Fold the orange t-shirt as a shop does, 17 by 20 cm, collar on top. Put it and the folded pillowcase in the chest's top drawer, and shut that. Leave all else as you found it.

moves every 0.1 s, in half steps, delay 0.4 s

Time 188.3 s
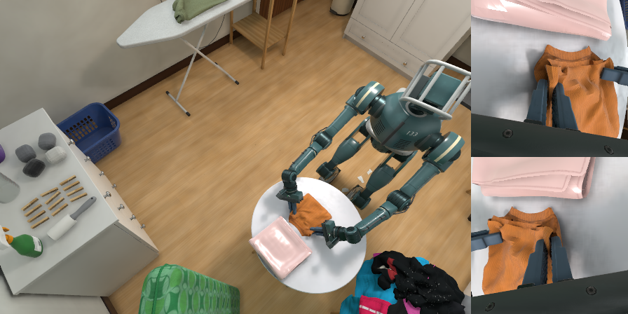C562 R588854350520572434425555537008e627817442 L608854329436572526472446579008e705812356

hold
R500504500502500500500
hold
hold
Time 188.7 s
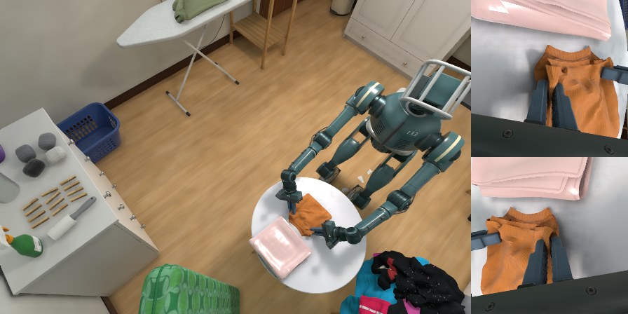C562 R587854350520572433425555536008e627816442 L608854328436572527472446579008e705812355

hold
hold
hold
hold
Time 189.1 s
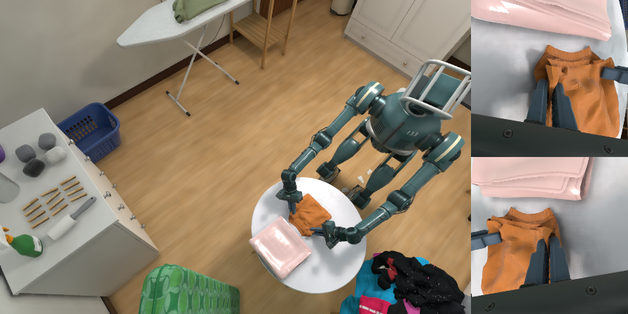C562 R587854350520572433425555536004e627816442 L608854328435572527473446579008e705812355

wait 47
R500502502500500500511 L503502495
R500500502500500500524 L505498493
R497496505 L505492493
R491492510500500502520 L503488495
R486492512 L503488495
R484492515500502500513 L503488495
R484488513 L503488495500500500495
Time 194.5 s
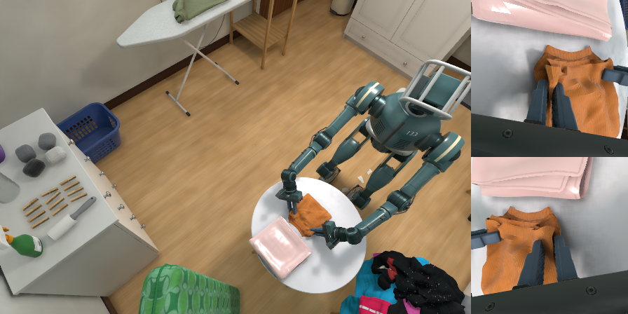C562 R587854350520572433425555536015e627817442 L608854328436572527472446579009e706812355

R488484512 L503488495
R491472510 L503488495
R493464507 L502488498
R496472503
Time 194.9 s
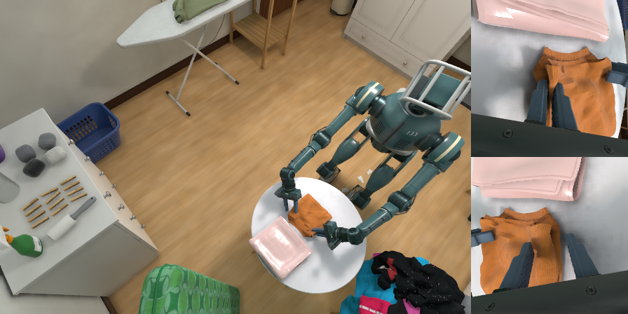C562 R585853352519572433424554537044e626817444 L609852327436572526472446579008e706812354

L500498500
hold
hold
hold
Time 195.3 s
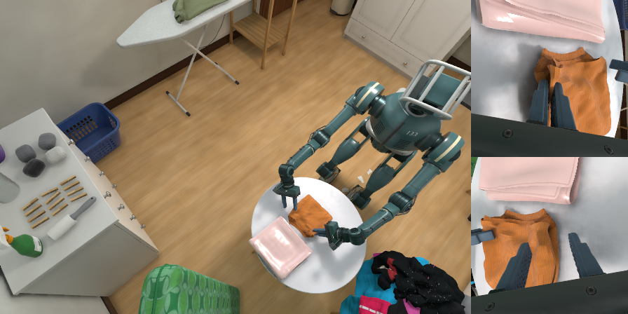C562 R583848354519572433425554537050e624816445 L609849326436572526472446579006e707812354

R500498502501492504500
R500494502501484508500 L500500500
R501486504500478514500
R501482504499472518500
R501482504497468521500
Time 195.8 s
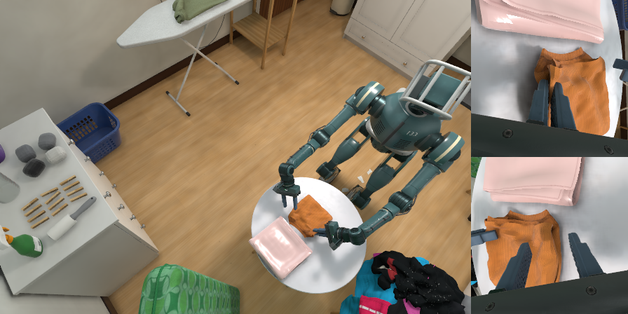C562 R582845355519572433425554537050e624816444 L609849326436572526472446579006e707812354

R501484504497466521500
R501490504499466520500
R502492502499468520500
R504496499499468520500
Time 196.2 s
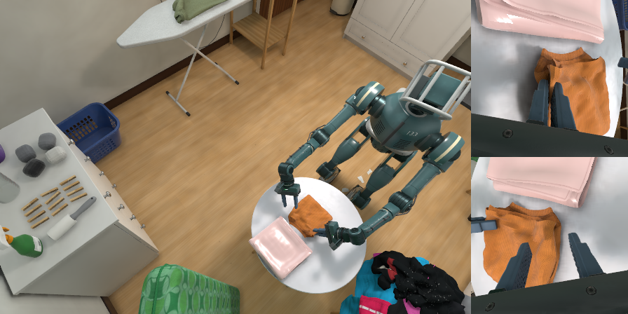C562 R583844355522574436417548527050e622812444 L609849326436572526472446579006e707812354

R504498499499466520500
R502498500499466520500
R502498500499468520500
R502496500499468520500
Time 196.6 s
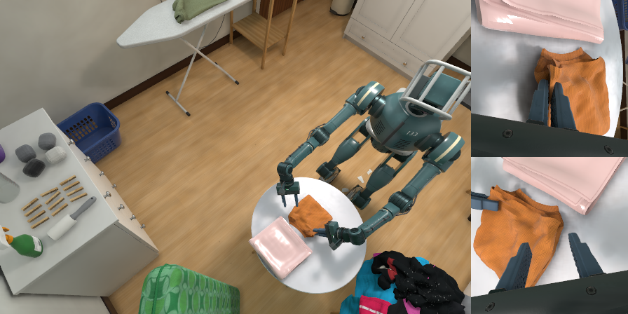C562 R582841356525576441406535505050e620807442 L609849326436572526472446579006e707812354

R500498500499468520500
R500496500497468521500
R500498502497468519500
R502498502499468520500
